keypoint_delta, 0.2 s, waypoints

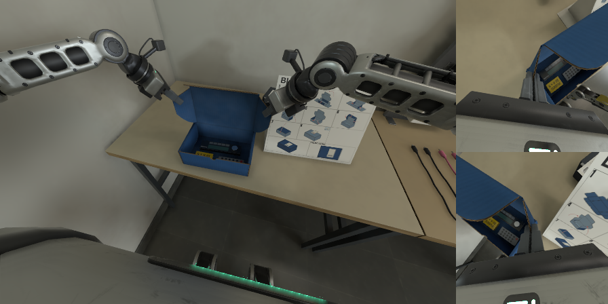R 124 294 391, -31 83 46, 83 0 55, 2. L -168 295 457, 48 83 28, 51 0 -86, 2. Base. Head 12 52. Camera 1291, 0 78 62, 100 0 0

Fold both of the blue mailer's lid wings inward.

R482499491522502514518502504 L511500485487500524487500513 B500500500 E500499
